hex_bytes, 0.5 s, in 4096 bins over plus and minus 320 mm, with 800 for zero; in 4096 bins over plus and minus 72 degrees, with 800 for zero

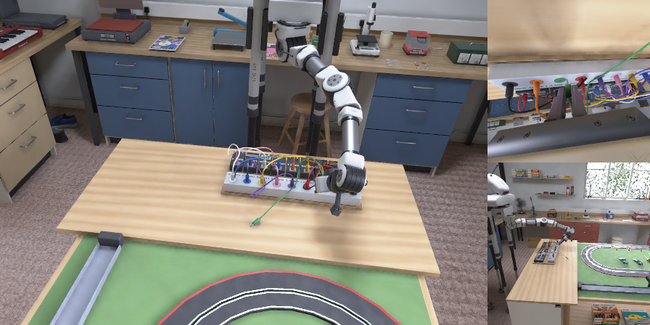R 278 796 979, -14 70 70, -98 0 -19, 12. Base. Camera 890, 1 58 81, 100 -2 0

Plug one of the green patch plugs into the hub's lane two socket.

7C879989280781B7F9FFF800800800
